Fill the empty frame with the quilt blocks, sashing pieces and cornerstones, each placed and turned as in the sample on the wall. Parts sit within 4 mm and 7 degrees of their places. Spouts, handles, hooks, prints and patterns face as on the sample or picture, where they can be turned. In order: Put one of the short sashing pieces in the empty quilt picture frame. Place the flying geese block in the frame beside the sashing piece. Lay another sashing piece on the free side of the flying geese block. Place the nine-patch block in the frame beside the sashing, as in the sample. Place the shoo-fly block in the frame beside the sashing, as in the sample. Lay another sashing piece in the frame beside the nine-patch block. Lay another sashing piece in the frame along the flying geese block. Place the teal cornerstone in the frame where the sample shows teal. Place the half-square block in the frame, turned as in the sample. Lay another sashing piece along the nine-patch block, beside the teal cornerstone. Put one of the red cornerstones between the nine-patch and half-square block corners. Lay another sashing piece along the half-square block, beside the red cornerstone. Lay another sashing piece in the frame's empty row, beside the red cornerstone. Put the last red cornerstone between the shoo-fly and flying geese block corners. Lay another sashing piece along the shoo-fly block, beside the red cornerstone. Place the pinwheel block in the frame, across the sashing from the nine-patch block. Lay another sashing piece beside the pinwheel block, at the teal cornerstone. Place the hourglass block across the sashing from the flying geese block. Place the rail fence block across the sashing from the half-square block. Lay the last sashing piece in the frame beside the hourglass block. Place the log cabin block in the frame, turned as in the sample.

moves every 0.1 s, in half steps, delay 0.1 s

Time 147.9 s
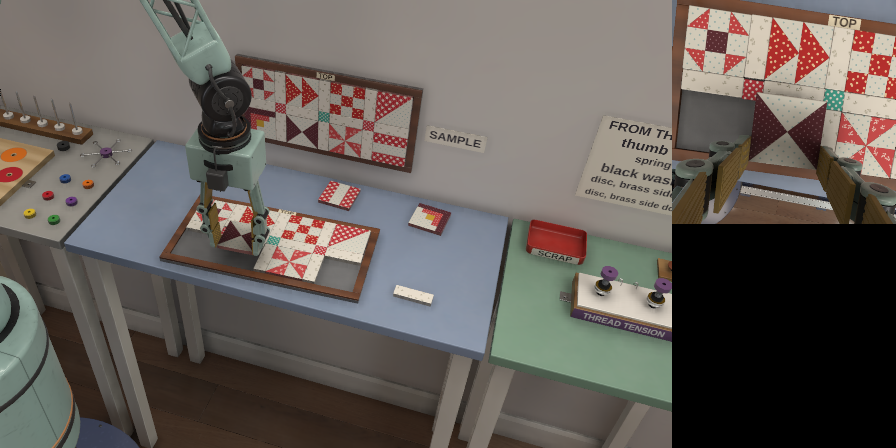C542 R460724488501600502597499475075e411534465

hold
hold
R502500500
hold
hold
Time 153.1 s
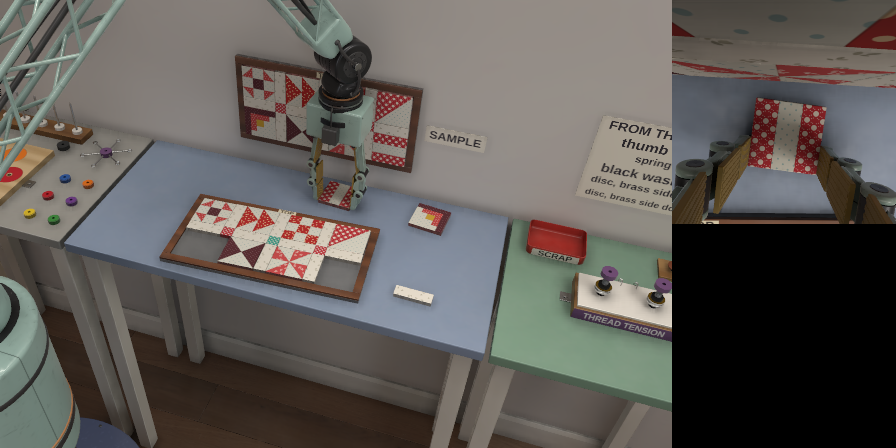C542 R510735539500600500593500463075e442564496

R500476498
R499466488500508500500
R498464474500518500500
R495468450500536502500
R495474428500552502500
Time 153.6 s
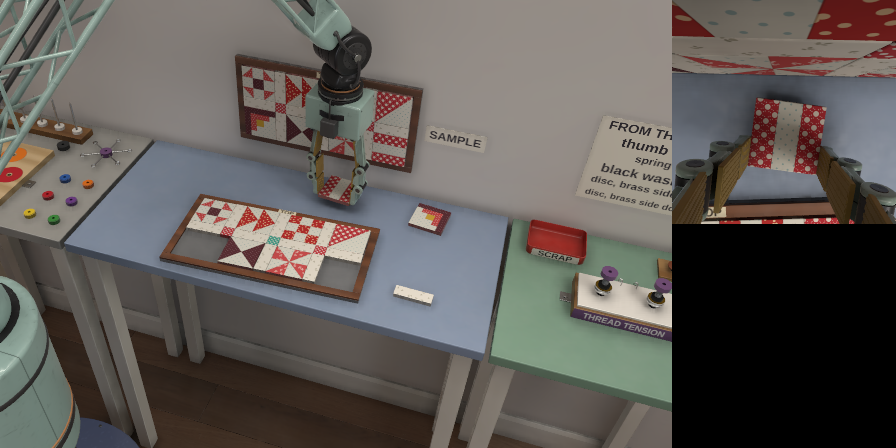C542 R510728537501600500590500457075e439560492

R495480416500558502500
R496484414498560502500
R496486414498560502500
R494490413496560502500
R493494415496558502500
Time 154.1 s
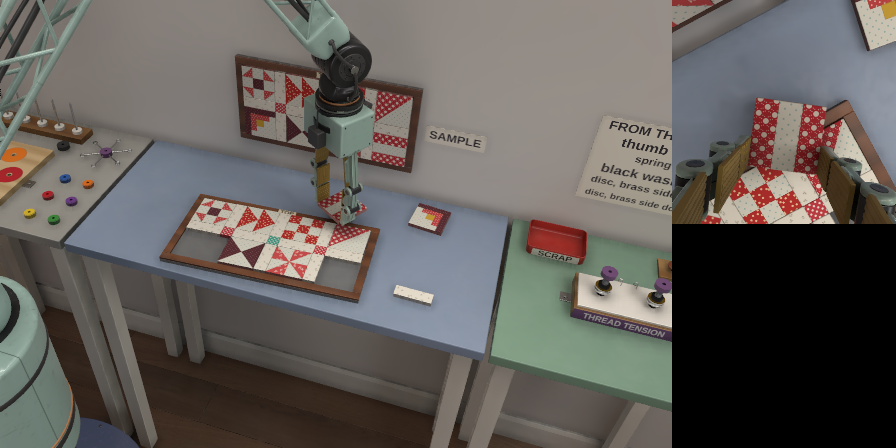C542 R509723516500600502557501418075e437552479

R495498416496558502500
R496500414498560500500
R493504415498560500500
R493508419498556500500
R495510428496550502500
